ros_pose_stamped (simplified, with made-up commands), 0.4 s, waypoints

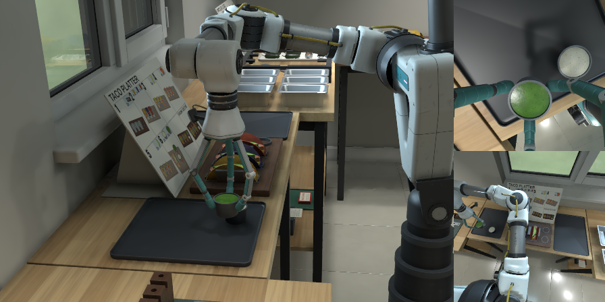R 465 161 92, 1 0 -100, -92 -39 -1, 48, tips 0 -29 200, 26 16 200, -27 16 200. Camera 384 1229 614, 6 -93 -36, -100 -5 -4
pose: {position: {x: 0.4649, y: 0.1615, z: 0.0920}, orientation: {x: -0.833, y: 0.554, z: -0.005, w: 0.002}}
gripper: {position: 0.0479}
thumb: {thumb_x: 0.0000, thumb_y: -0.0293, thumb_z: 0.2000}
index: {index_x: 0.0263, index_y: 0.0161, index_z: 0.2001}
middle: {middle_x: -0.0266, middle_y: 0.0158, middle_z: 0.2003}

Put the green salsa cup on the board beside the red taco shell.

pose: {position: {x: 0.4687, y: 0.0057, z: 0.1127}, orientation: {x: -0.833, y: 0.554, z: -0.002, w: 0.000}}
gripper: {position: 0.0334}
thumb: {thumb_x: 0.0000, thumb_y: -0.0238, thumb_z: 0.1990}
index: {index_x: 0.0211, index_y: 0.0122, index_z: 0.1990}
middle: {middle_x: -0.0216, middle_y: 0.0124, middle_z: 0.1993}
